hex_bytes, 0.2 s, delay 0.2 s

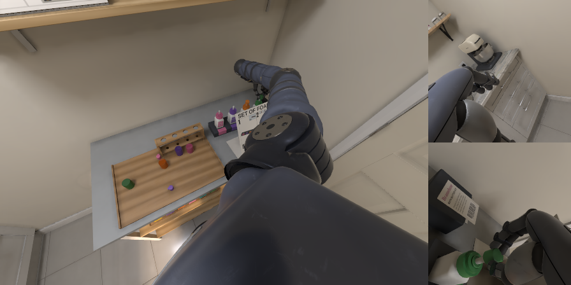R 280 529 710, 27 94 -20, 93 -21 29, 14, tips 14 30 124, 23 59 125, 7 58 125, -10 43 56, -22 42 51. L -553 317 -188, -33 94 10, 90 34 -26, 96, tips 15 12 123, 21 -106 124, 4 -106 125, -13 -107 122, -28 -104 102. Base. Head -54 55. Camera 708, 0 82 57, 100 0 0

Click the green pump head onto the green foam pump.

8077FD804800800800FF6800800800800800800800800800800800800800800800800800800800800800000800800800800800800800800800800800800800800800800800800800800
